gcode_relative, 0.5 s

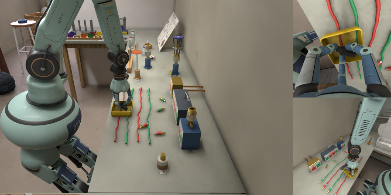R 239 119 39, 0 0 -100, 78 -63 0, 22, tips 0 -21 146, 15 8 146, -16 9 146. Camera 459 -748 618, -9 85 -52, 99 11 0

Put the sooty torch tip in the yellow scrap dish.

G91 G1 X-0.3 Y0.2 Z-15.7 A0.5 B0.1 C-0.1 S7.1
